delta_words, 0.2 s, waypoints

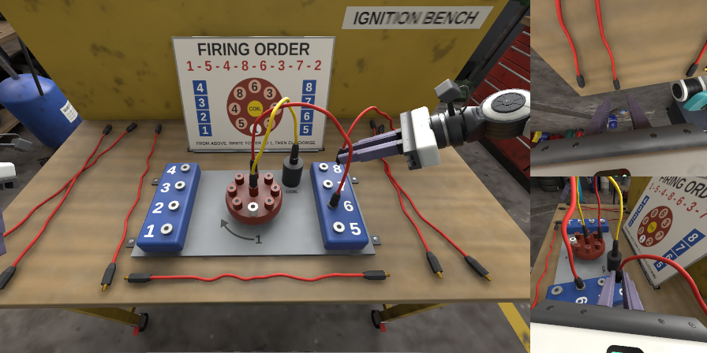R 188 357 364, -76 60 26, 33 2 94, 16. L -533 404 156, -2 76 -64, 100 0 -3, 38. Base. Head 0 50. Camera 487, 0 77 64, 100 0 0

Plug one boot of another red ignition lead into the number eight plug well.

R left 18 down 13 away 18 tipaway 0 close 16 L right 0 tipaway 0
